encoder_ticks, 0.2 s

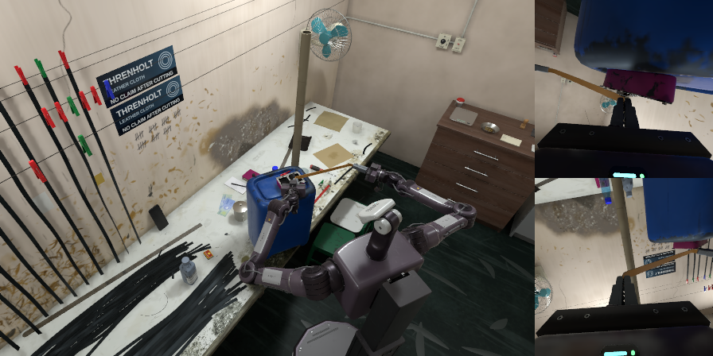R joints 40 88 -53 102 11 22 91, 614 -338 498, 81 58 0, -58 81 9, 2. L joints 52 35 -35 114 -48 -37 89, 612 23 531, 79 -54 -29, 53 84 -12, 2. Torso joints 696. Base. Camera -429 654 1706, 66 -30 -69, -41 -91 1
2503,3051,1442,3213,2172,2302,3080,2,2643,2448,1647,3339,1499,1623,3064,2,696,0,0,2048

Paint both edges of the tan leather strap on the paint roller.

2502,3049,1443,3226,2171,2281,3073,0,2635,2463,1656,3345,1500,1634,3060,0,696,0,0,2048
